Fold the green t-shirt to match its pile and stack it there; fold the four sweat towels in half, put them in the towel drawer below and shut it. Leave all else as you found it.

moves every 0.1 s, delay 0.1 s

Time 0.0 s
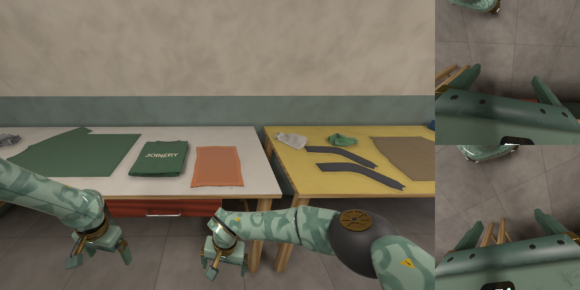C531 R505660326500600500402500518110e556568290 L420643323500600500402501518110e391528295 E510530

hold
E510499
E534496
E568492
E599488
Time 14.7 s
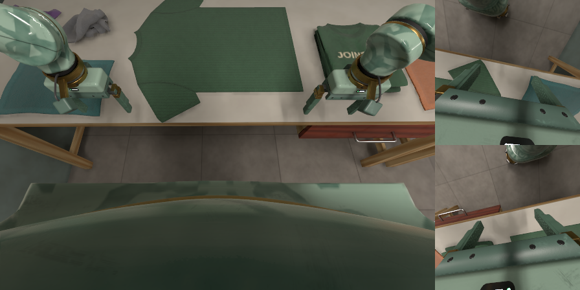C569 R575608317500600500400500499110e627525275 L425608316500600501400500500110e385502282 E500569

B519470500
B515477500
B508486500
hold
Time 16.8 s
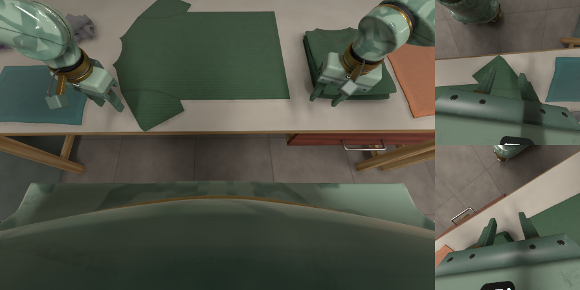C569 R573607325500600500404500529048e623525282 L428607318500600501404500529048e387503284 E500569

R496497517501519500500 L506498504500518500500
R495497516501519500500 L506497504500518500500
R495497516500518500500 L506497503500519500500
R495498516500518500500 L506498503500519500500
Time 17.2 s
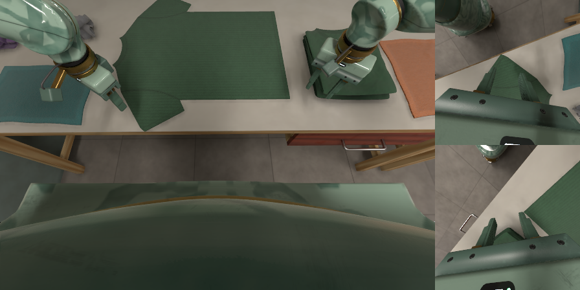C569 R571606332500600500417500555048e620526286 L430606320500600501417500555048e388504286 E500569

R496498516500519500500 L506498504500518500500e499505502
R496498516500519500500 L506498504500518500500
R495498516500518500500 L506498504500518500500
R495497517501518499500 L506497504500518500500
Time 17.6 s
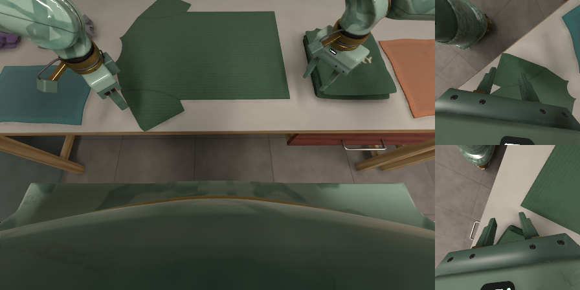C569 R569606339500600500436500577048e615527291 L433605322500600500436500576048e388506287 E500569

R496497517501518499500 L506497504499518500500
R496498516500518500500 L506498504500519500500
R495498516500518500500 L506498504500519500500
R495498516500519500500 L506497504500518500500
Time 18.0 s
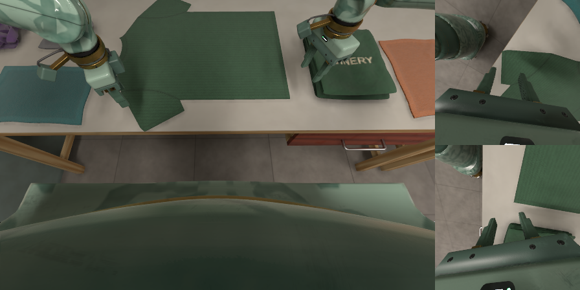C569 R567605347500600500459500591048e611527295 L435604324500600500460500591048e389507289 E500569

R495497516501519500500 L506497504500518500500
R496497515501518500500 L506498503500518500500
R497498512500514500500 L504498503500514500500
R498499509500509500500 L503499502500509500500
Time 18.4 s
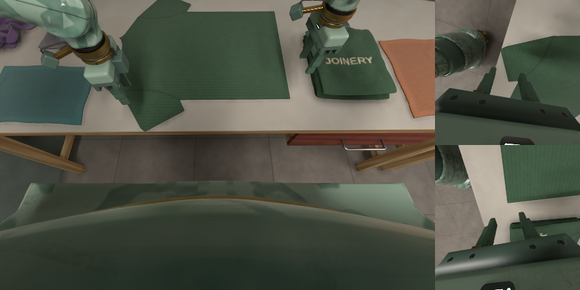C569 R564604355500600500491500600048e606529299 L438603326500600500490500600048e391508290 E500569

R499499504 L502499501500505500500
R499499500501501500500
R500499499
R500499500500500500500
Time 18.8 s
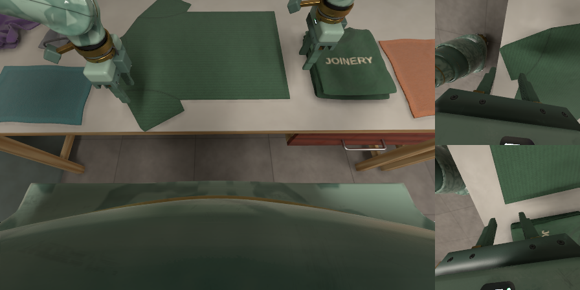C569 R564604357500600500499500600048e604529300 L439603327500600500499500600048e391508291 E500569

hold
hold
R500500499 L500500499
R501504499e500502501 L500504499e502500501
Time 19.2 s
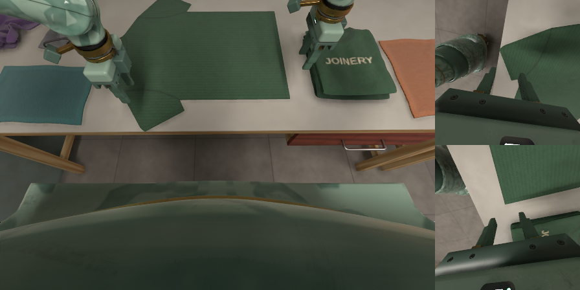C569 R564603357500600500499500600048e604529300 L439603327500600500499500600048e391508291 E500569

R501511500e501510502 L500511500e507500504
R500519500e502519503 L500518501e510502506
R500525500e503524503 L500523501e511507508
R500524500500500500500e503524503 L499523500e508510507
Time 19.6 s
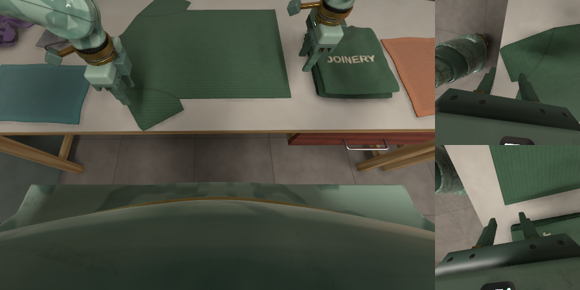C569 R564605356500600500499500600048e604530300 L439605326500600500499500600048e394505292 E500569

R500518499e503520503 L499518500e505511505
R500515499e503517503 L500515499e503512504
R500515500e503517503 L500515499e502512504
R500516500e503518503 L500516500e503512504
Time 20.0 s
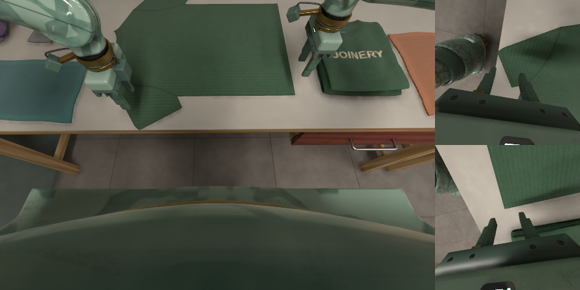C569 R564606353500600500499500600048e606531298 L439606323500600500499500600048e396502291 E500569

R500517500e504519503 L500517500e503513504
R500519499e504521504 L500519499e502515505
R500518499e504521503 L500519500e503514505
R500516499e504520503 L499517499e503513505
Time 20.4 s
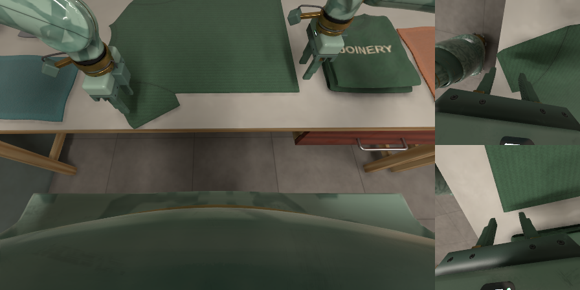C569 R564606350500600500499500600048e608532297 L439605320500600500499500600048e397501290 E500569

R500515499e504519503 L500515499e502512504
R500513499e505518503 L500514499e503510503
R500509500e505516502 L499509500e502507501
R500502500e503508501 L500502500
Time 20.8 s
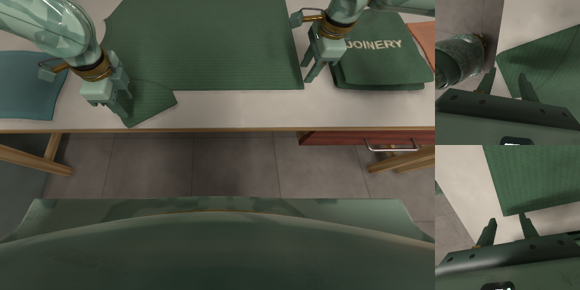C569 R564605346500600500499500600048e610531294 L439604316500600500499500600048e398496288 E500569

hold
hold
hold
hold
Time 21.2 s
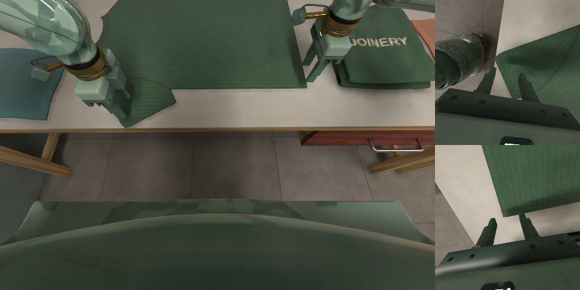C569 R564602345500600500499500600048e611531293 L439602315500600500499500600048e398494287 E500569

L500500499 E500496
R500500499 E500477
E500449
E500424
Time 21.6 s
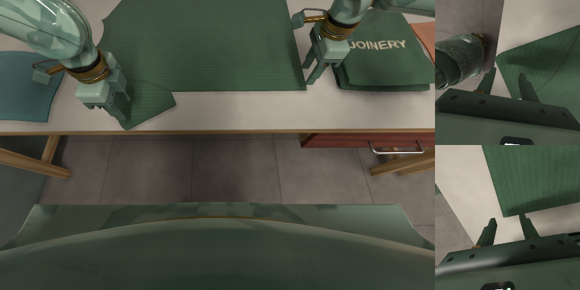C567 R564603345500600500499500600048e611531292 L439603314500600500499500600048e398495286 E500567

E500416
E500431
hold
hold
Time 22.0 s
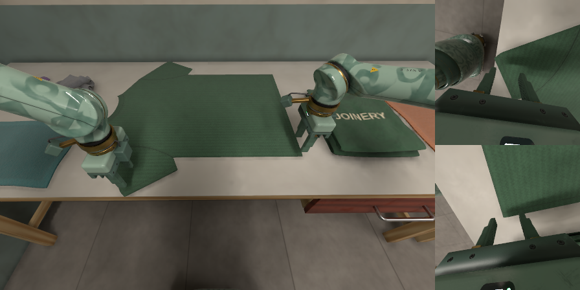C549 R564609339500600500499500600048e611537287 L439609309500600500500500600048e398501281 E500549

hold
hold
hold
hold
hold
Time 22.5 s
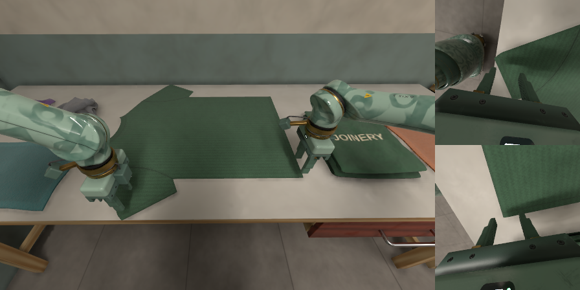C545 R564610338500600500499500600048e611538286 L439610308500600500500500600048e398502281 E500545

hold
L497499501501499501500
L491496502502498501500
L485493503502497501500e495493491
L479491504502496501500e493491488
L474490504503494502500e490491485
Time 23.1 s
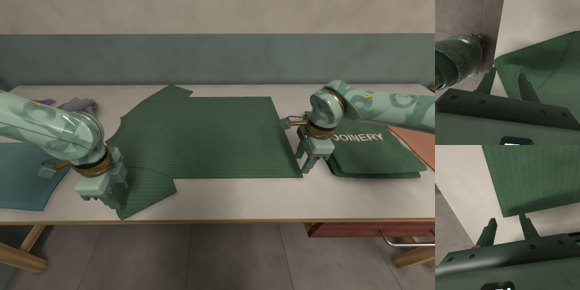C545 R564610338500600500499500600048e611538286 L436609309499600501498499600048e397501278 E500545

L469488504503493502500e487491481
L464486503503492502500e484491476
L461484501504491502500e483491472
L459484498504490501500e482492469
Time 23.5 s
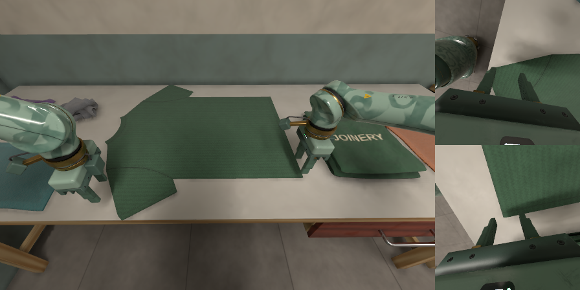C545 R564611338500600500499500600048e611539286 L422604311496600506487494599048e391497270 E500545

L458485494504489500500e481494466
L459487491504488498500e480497463
L462489487504488497500
L466493484503489495500
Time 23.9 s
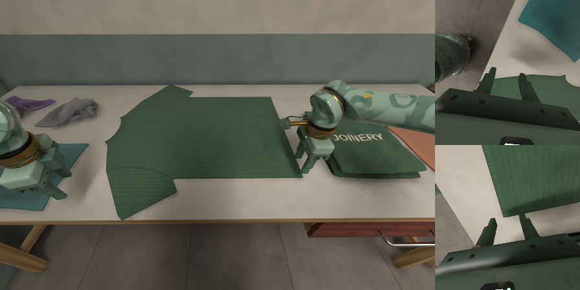C545 R564611339500600500499500600048e611539286 L405598309496599511471488595048e382495254 E500545

L471498482503490494500
L478504482502491492500e480518463
L487509482502492490500e480524465
L496513483502493488500e482528468
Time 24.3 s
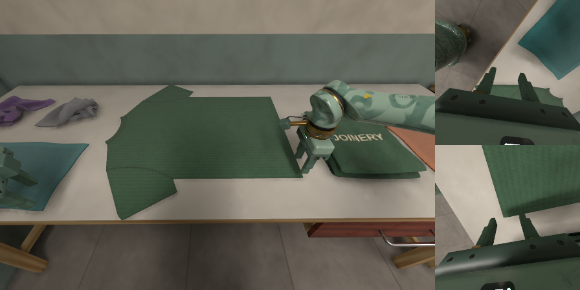C545 R564611339500600500499500600048e611539286 L393597302505599516456488589048e373501237 E500545

L505516485501495487500e483535473
L514519488499496487500e484541480
L522521491497497488500e486544489
L529521494496499489500e489546498
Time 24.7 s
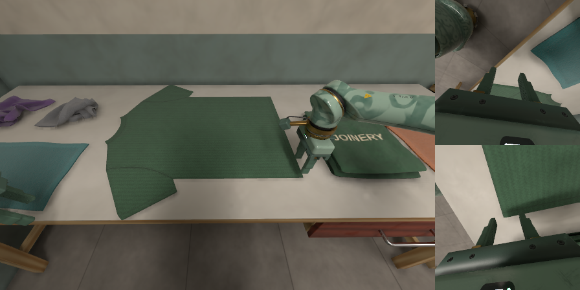C545 R564610339500600500499500600048e611538286 L394603297520596518448495585048e365515225 E500545

L535518498495502491500e492546507
L539515501495505492500e495543514
L541512504496508494500e500538521
L541509506496510497500e501534528
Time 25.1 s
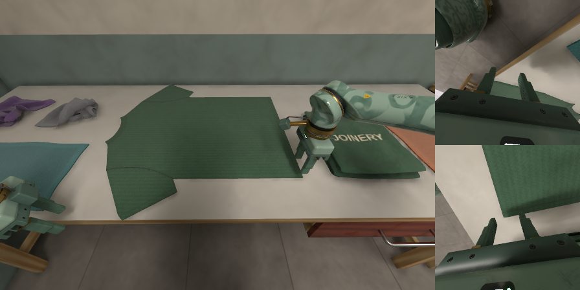C545 R564611339500600500499500600048e611539286 L407611295535593512449508585048e362535227 E500545

L540506506497511499500e504527532
L537502506498512501500e507519535
L533499507499512503500e509511537
L527498507499512506500e510507536
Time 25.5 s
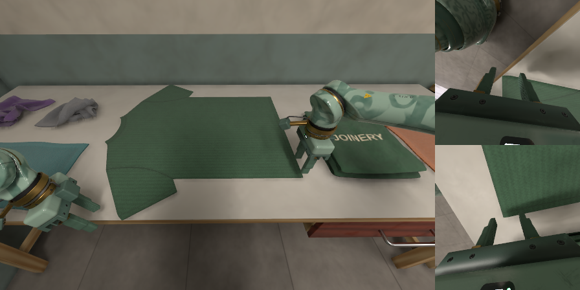C545 R564610339500600500499500600048e611538286 L427615298539592500465515593048e363547240 E500545

L522496507500512508500e511502535
L518495508502512508500e512496533
L513494508502511509500e512490531
L509494508502509510500e512488528
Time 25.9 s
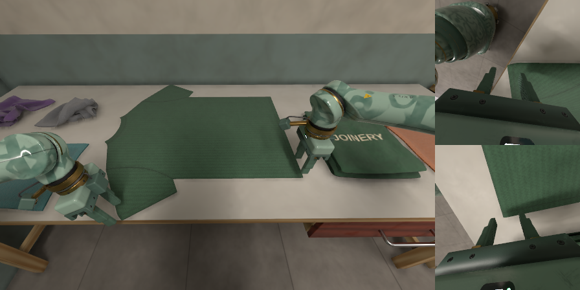C545 R564611338500600500499500600048e611538286 L436614301529595495479512597048e368548256 E500545

L506493508503508510500e512487524
L503493507503507510500e511487520
L501493506503506509500e510487517
L500494506503505508500e509488514
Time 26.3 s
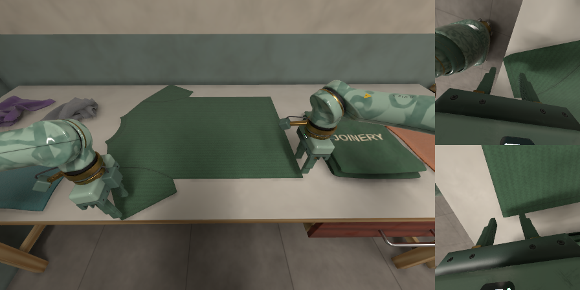C545 R564611339500600500499500600048e611538286 L439611304514599496492506600048e373543267 E500545

L499494506503504507500e508490511
L499495504502503505500e505492507
L499497502501502503500e504495505
hold
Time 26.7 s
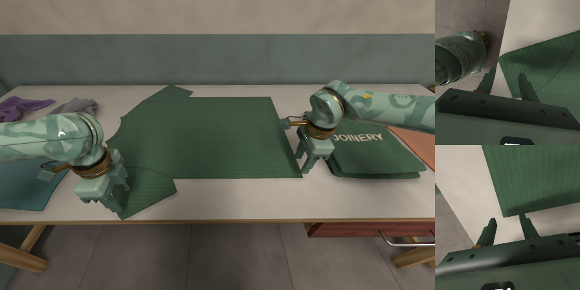C545 R564611339500600500499500600048e611539286 L439608307501600500499500600048e376538272 E500545

hold
hold
hold
hold
R500506500 L500507500
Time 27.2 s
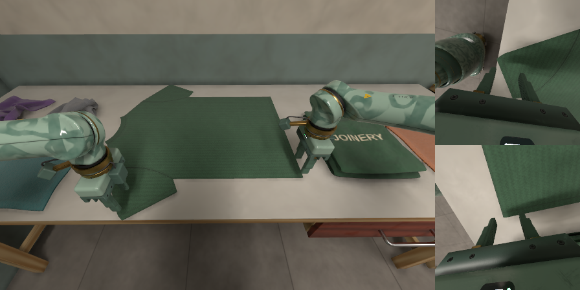C545 R564611339500600500499500600048e611539286 L439608308500600500500500600048e377538272 E500545

R500512500 L499516499
R500515501 L499519499
R500515500 L500519499
R500515500501501500500 L500518499
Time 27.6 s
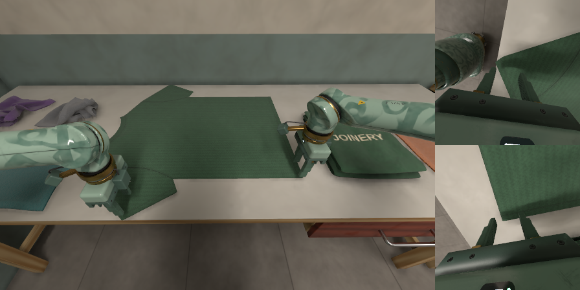C545 R564616339500600499499501600048e610541286 L439615308500600500500500600048e377540272 E500545

R501513500 L500517500501499500500
R501508500 L500510500
L500503499
hold
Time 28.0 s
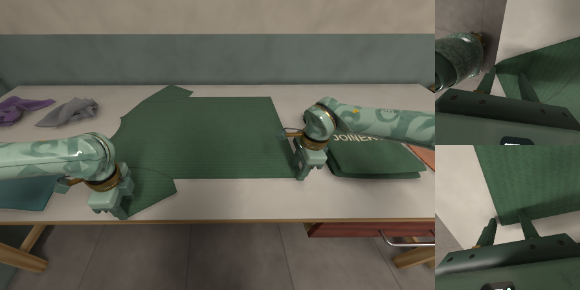C545 R564621339500600500500500600048e609544287 L439621308500600500499500600048e378544273 E500545

hold
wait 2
R500501500 L500501500
R500503500 L500503500
R500505499 L500504500
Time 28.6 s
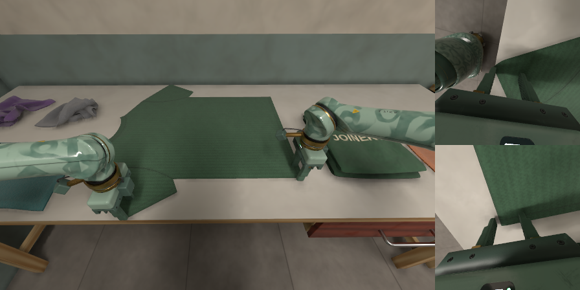C545 R564621339500600500500500600048e609544287 L439621308500600500499500600048e378544273 E500545

R500504499 L500504499
hold
hold
R499502500499500500497 L500502500499500501497
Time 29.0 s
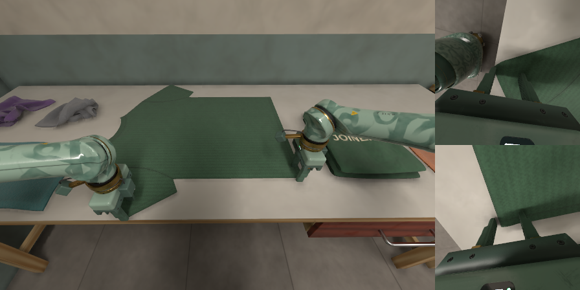C545 R564622339500600501500499600048e609545287 L439622308500600501499499600048e378545273 E500545

hold
R500502499500500500497 L500501499500500500497
hold
R500502498499500500497 L500501499500500500497
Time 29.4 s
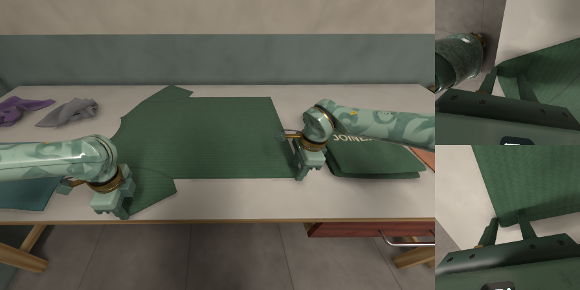C545 R564622340500600501500499600043e609545287 L439622308500600500499500600043e378545274 E500545

hold
R500502499499500500497 L500501499500500500497
hold
R500502498499500500497 L499501499499500500497
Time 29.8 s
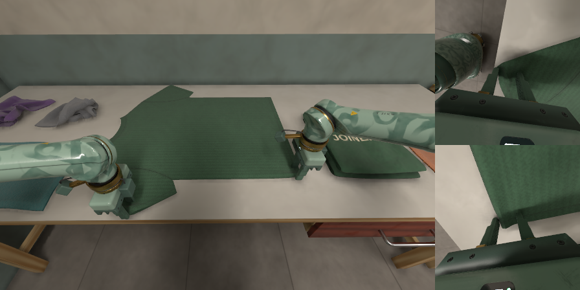C545 R564622340500600501500499600037e609545287 L439622308500600501499499600038e378545274 E500545

hold
R500502499499500500497 L500501500500500500497
hold
R500502498499500500497 L500501499500500500497
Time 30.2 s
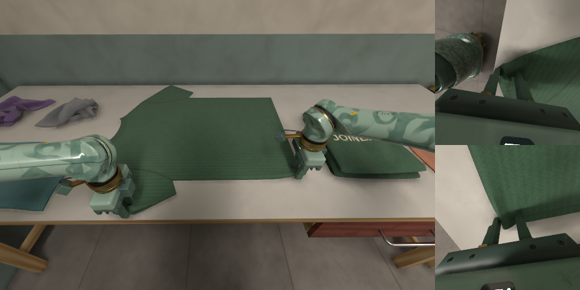C545 R564622340500600501500499600032e609545287 L439622308500600500499500600032e378545274 E500545

hold
R500502498499500500497 L500501499500500500497
hold
R500502499499500500497 L500502499499500500497
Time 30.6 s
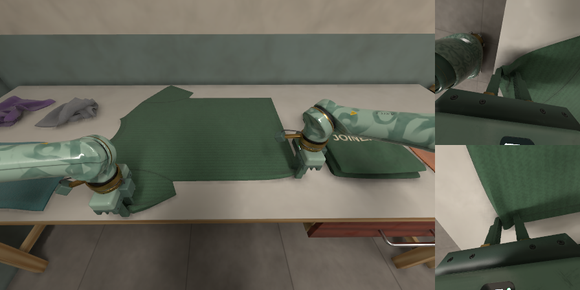C545 R564622339500600501500499600026e609545287 L439622308500600501499499600027e378545274 E500545

hold
R500502499499500500497 L500501499500500500497
hold
R500502498500500500497 L500502499500500500497
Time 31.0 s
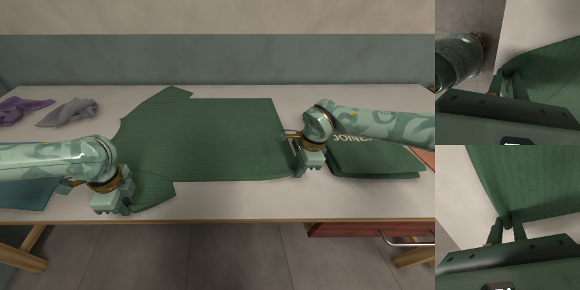C545 R564622340500600501500499600021e609545287 L439622308500600500499500600021e378545274 E500545

hold
R500502499499500500497 L500501499499500500497
hold
R500502499499500500497 L500502500500500500497
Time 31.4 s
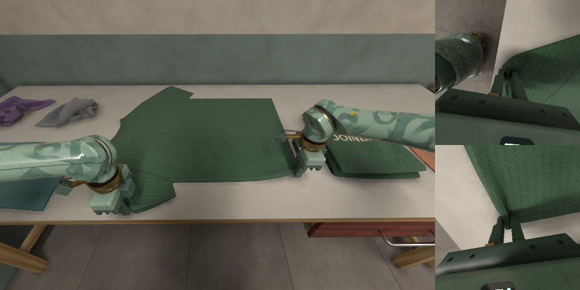C545 R564622340500600501500499600015e609545287 L439622308500600501499499600016e378545274 E500545

hold
R500502499500500500497 L499501499500499500497
hold
R500502498499500501497 L500502499500500500497
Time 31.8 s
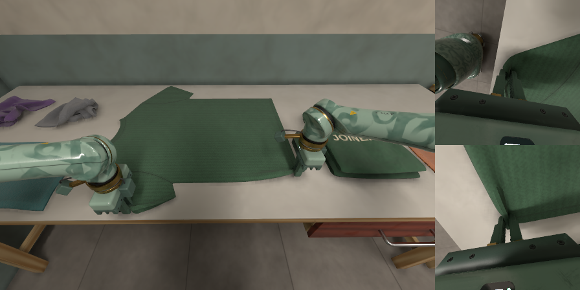C545 R564622340501600501500499600010e609545287 L439622308500600501499499600011e378545274 E500545

hold
L500501499499500500497
hold
hold
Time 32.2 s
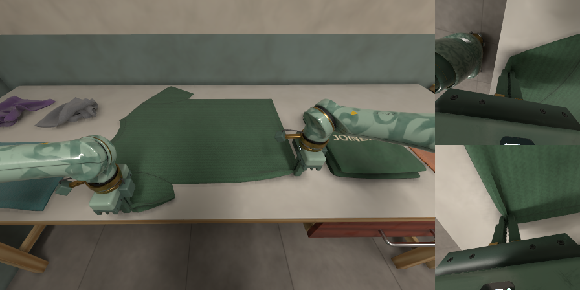C545 R564622339500600501500499600007e609545287 L439622308500600500499500600004e378545274 E500545

hold
R500497497 L500496497
R500493494 L500492494500500500490
R500492491 L500492490498500500500
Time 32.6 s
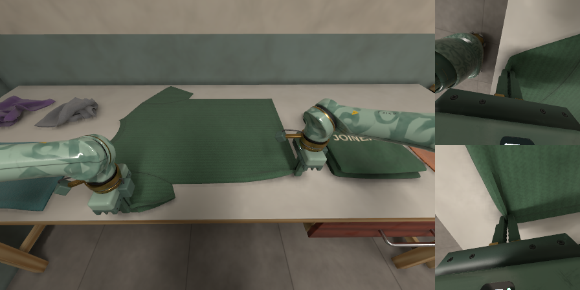C545 R564621338500600500499500600006e609544287 L439621307500600500499500600003e378544273 E500545

R500494488500500500495 L500494487496500500500
R500497486 L501497485494500500500
R501499485 L501498484493500500500
R500499484 L501498483493500500500
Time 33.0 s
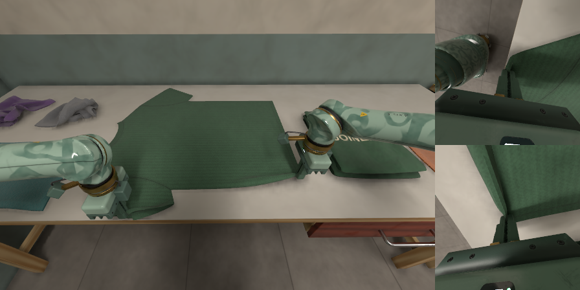C545 R564619333500600500500500600003e612543284 L439619301500600494499506600003e377543272 E500545

R500499483 L500498482493500500500
R500499482 L500499481493500500500
R500500482 L501499481493500500500
R500500481 L501499480493500500500
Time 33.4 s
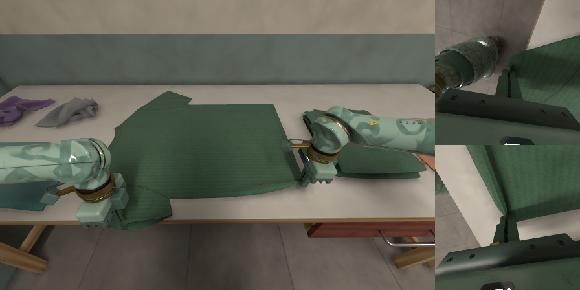C545 R564619326500600501499499600003e616543281 L439619294500599484499516599003e376543271 E500545

R500499480 L500499479493500500500
R500499478 L500499478493500499500
R500500477 L501499477494500499500
R500500476 L501499476494500500500
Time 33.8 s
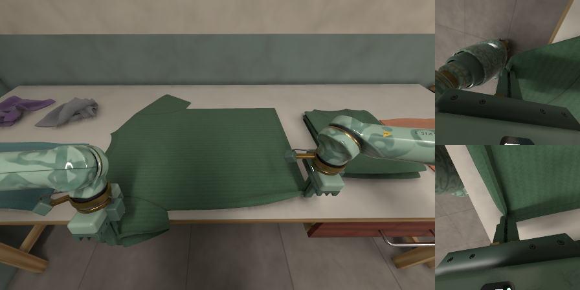C545 R564619317500600501500499600003e620543277 L439618285501597474499526597003e375543270 E500545

R500500475 L501499475493500500500
R500500474 L501499474493500500500
R500499473 L500499473493500500500
R501499472 L500499472493501500500e498499497
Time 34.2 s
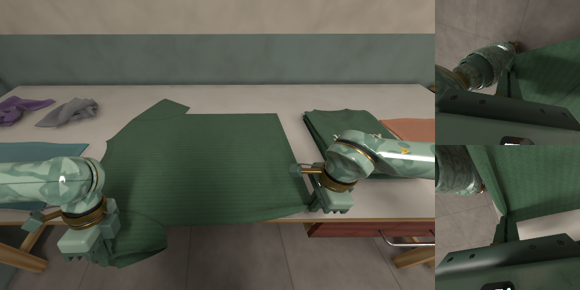C545 R564619308500600501499499600003e624543272 L439618275501594466499534594003e374544268 E500545

R500500472 L501499472493500500500
R500500477 L501499477494500500500
R500500483 L500499484496500500500
R500500491 L500499492
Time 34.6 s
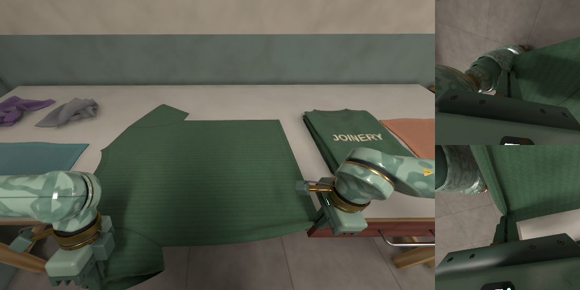C545 R564619296500600501499499600003e627543267 L439618263500590457499543590003e373544267 E500545

L500500497
hold
hold
hold
hold
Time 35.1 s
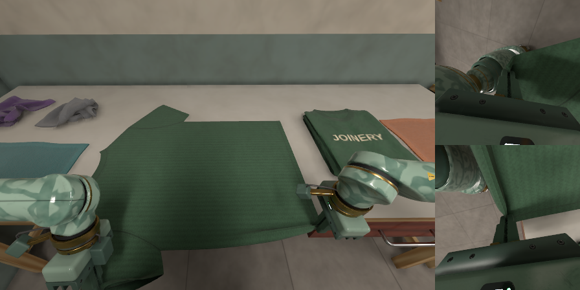C545 R564619294500600500500500600003e628544266 L439618262500590456499544590003e373544266 E500545

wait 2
R500497501 L500494505
R500495502 L500487510
R500493504 L500481516
R500491505 L500478520
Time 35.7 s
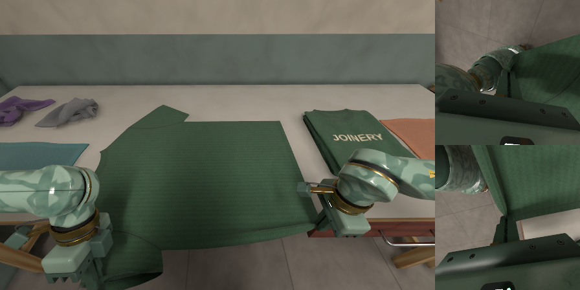C545 R564618295500600500499500600003e628543266 L439614265500590456499544590003e373543267 E500545

R500490507 L500477522
R500491508 L500477522500500499500
R500492508 L500478523
R500493508 L500479524
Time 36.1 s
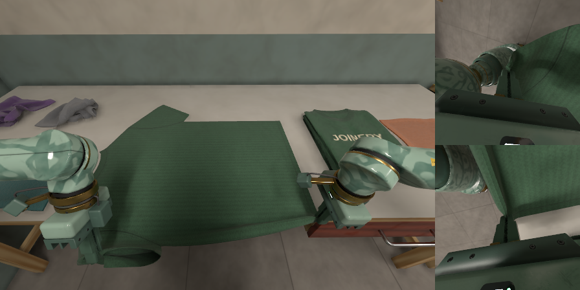C545 R564614298500600500499500600003e627542267 L439604275501590456499544590003e374537269 E500545

R500493508 L500480524
R500493509 L500480524501500500500
R500494509498500499500 L499480525503500500500
R500494509496500499500 L499480527505500500500
